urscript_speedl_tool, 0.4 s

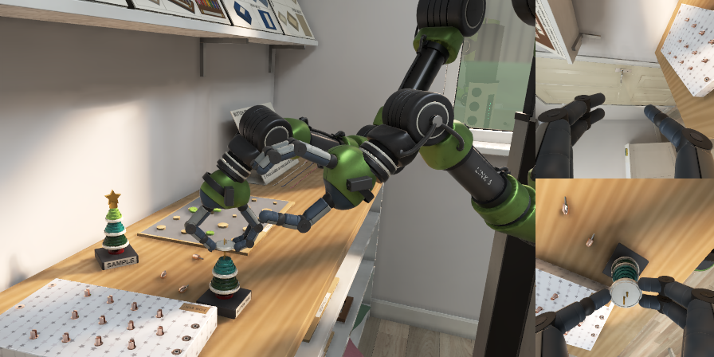R -68 351 768, 0 100 0, 96 0 26, 31, tips 0 -25 129, 12 24 130, -12 23 130. L 6 173 569, -96 13 -26, 13 99 3, 53, tips 0 35 145, 12 -35 146, -12 -35 146. Base. Camera 1265, 1 26 96, 100 -4 0

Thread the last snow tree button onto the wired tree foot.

speedl(in_tool([0.000, 0.000, 0.031, 0.00, 0.00, 0.00]), a=5) # right
rq_move(222) # right
set_thumb([0.000, 0.000, 0.000]) # right
set_index([0.000, 0.000, 0.000]) # right
set_middle([0.000, 0.000, 0.000]) # right
speedl(in_tool([0.000, 0.000, 0.000, 0.00, 0.00, 0.00]), a=5) # left
rq_move(147) # left
set_thumb([0.000, 0.000, 0.000]) # left
set_index([0.000, 0.000, 0.000]) # left
set_middle([0.000, 0.000, 0.000]) # left
set_base([0.000, 0.000, 0.000])
